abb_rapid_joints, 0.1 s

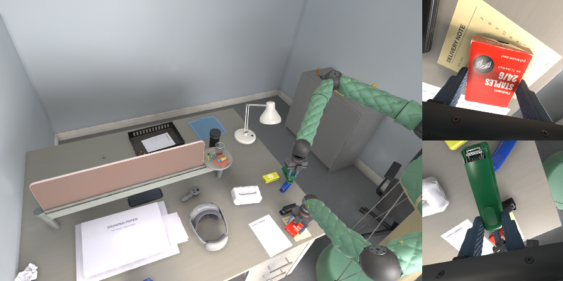R joints 94 47 -115 113 86 -65 -34, 692 -188 217, -2 8 -100, -98 -17 0, 27. L joints 81 22 -122 104 62 -66 135, 656 25 26, 13 12 -98, -67 75 0, 70. Torso joints 794. Base. Camera 1188 807 1345, -1 -74 -68, -100 -5 7
T_ROB_R: MoveAbsJ [94.0,46.8,-114.7,112.9,86.2,-64.9,-34.3], vmax, fine, tool0;
T_ROB_R: g_MoveTo 26.8;
T_ROB_L: MoveAbsJ [81.5,22.5,-122.0,103.6,62.4,-65.6,134.7], vmax, fine, tool0;
T_ROB_L: g_MoveTo 70.1;
Set_torso [794.5];
Set_base [0.0,0.0,0.0];

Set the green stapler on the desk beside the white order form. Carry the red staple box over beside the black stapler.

T_ROB_R: MoveAbsJ [94.0,46.8,-114.7,112.9,86.2,-64.9,-34.4], vmax, fine, tool0;
T_ROB_R: g_MoveTo 17.6;
T_ROB_L: MoveAbsJ [81.1,22.4,-121.9,103.3,62.2,-65.4,134.6], vmax, fine, tool0;
T_ROB_L: g_MoveTo 65.0;
Set_base [0.1,0.0,0.0];
